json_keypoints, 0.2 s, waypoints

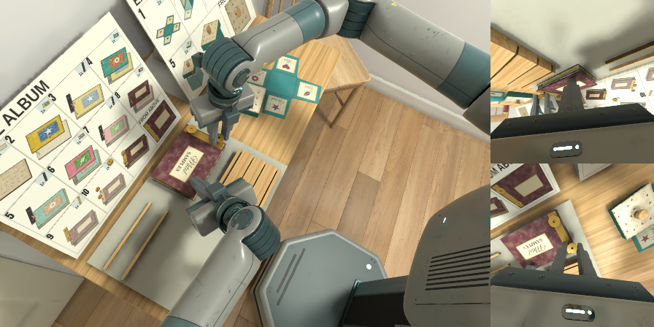R 608 -69 52, 0 0 -100, -49 -87 0, 24. L 586 63 49, 65 -30 -70, 43 90 0, 0. Base. Camera 433 277 732, 11 -42 -90, -86 -50 13
{"right": {"points": [607.5, -69.0, 172.3, 618.6, -49.6, 52.3, 597.0, -87.6, 52.2]}, "left": {"points": [508.7, 99.1, 133.1, 590.5, 71.7, 49.1, 581.9, 53.6, 49.1]}, "base": [0.0, 0.0, 0.000]}

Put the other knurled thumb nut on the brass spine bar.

{"right": {"points": [606.2, -69.8, 170.3, 616.2, -68.3, 50.2, 596.0, -71.0, 50.3]}, "left": {"points": [508.9, 99.6, 130.4, 590.0, 72.7, 45.5, 581.3, 54.3, 45.4]}, "base": [0.0, -0.8, 0.000]}
